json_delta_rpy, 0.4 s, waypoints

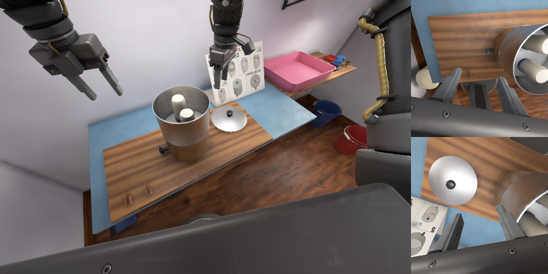R 584 -161 313, 0 0 -100, -78 63 0, 56. L 477 191 384, 6 -7 -100, 1 -100 7, 60. Base. Camera 122 -14 607, 58 -11 -81, -19 -98 0

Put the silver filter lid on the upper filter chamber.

{"right": {"position": {"x": 46.3, "y": -61.5, "z": -73.2}, "rotation": {"roll": -0.2, "pitch": -0.3, "yaw": 5.9}}, "left": {"position": {"x": -45.9, "y": 53.3, "z": -29.4}, "rotation": {"roll": 4.0, "pitch": 3.7, "yaw": 16.6}}, "base": {"forward": -0.1, "left": 0.0, "turn_left": 0.0}}
